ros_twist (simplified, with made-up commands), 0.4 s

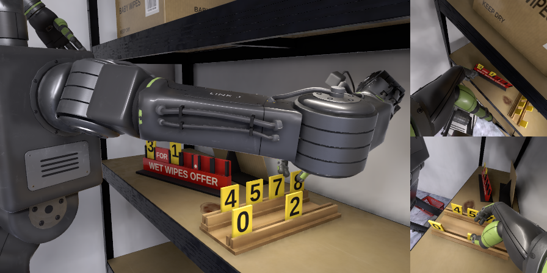R 377 -388 121, -44 20 -88, 41 91 0, 32, tips 15 24 124, 24 70 125, 6 70 126, -10 40 66, -21 39 60. L 271 154 385, 15 -76 -63, -75 -50 43, 96, tips 15 12 123, 21 -106 124, 4 -106 125, -13 -107 122, -28 -104 102. Base. Camera -258 -628 318, 79 58 -18, 59 -81 -1

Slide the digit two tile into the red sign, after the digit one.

right_twist: {linear: {x: -0.005, y: -0.019, z: -0.030}, angular: {x: 0.00, y: 0.01, z: 0.05}}
right_gripper: {position: 0.032}
right_thumb: {thumb_x: 0.000, thumb_y: 0.000, thumb_z: 0.000}
right_index: {index_x: 0.000, index_y: 0.000, index_z: 0.000}
right_middle: {middle_x: 0.000, middle_y: 0.000, middle_z: 0.000}
right_ring: {ring_x: 0.000, ring_y: 0.000, ring_z: 0.000}
right_little: {little_x: 0.000, little_y: 0.000, little_z: 0.000}
left_twist: {linear: {x: 0.000, y: 0.000, z: 0.000}, angular: {x: 0.00, y: 0.00, z: 0.00}}
left_gripper: {position: 0.096}
left_thumb: {thumb_x: 0.000, thumb_y: 0.000, thumb_z: 0.000}
left_index: {index_x: 0.000, index_y: 0.000, index_z: 0.000}
left_middle: {middle_x: 0.000, middle_y: 0.000, middle_z: 0.000}
left_ring: {ring_x: 0.000, ring_y: 0.000, ring_z: 0.000}
left_little: {little_x: 0.000, little_y: 0.000, little_z: 0.000}
cmd_vel: {linear: {x: 0.000, y: 0.000}, angular: {z: 0.000}}
